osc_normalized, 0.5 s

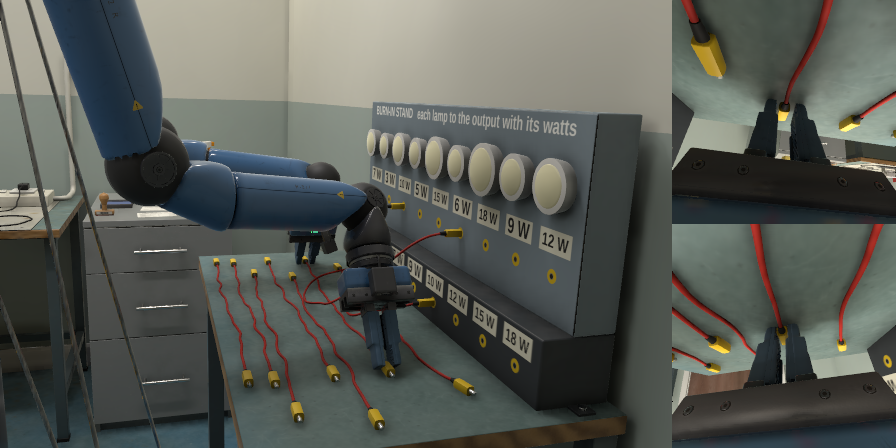R 467 -236 18, -1 -58 -81, 100 -1 0, 11. L 478 306 18, 1 59 -81, -100 2 0, 19. Base. Camera 186 -963 361, 27 94 -20, 96 -27 3

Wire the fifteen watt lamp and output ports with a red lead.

[0.004, 0.015, 0.118, 0.000, 0.000, 0.000, 1.00, 0.004, -0.015, 0.114, 0.000, 0.000, 0.000, 1.00, 0.000, 0.000, 0.000]
